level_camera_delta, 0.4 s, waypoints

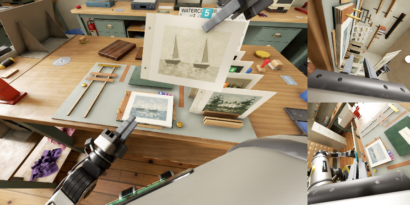R 131 95 307, -79 58 -21, 17 53 83, 3. L -73 345 185, 55 -4 83, -7 -100 0, 30. Base. Head -20 52. Camera 433, 0 79 62, 100 0 0

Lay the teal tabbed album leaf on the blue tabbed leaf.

R464537562452507512497 L500499500500500500500 B500500500
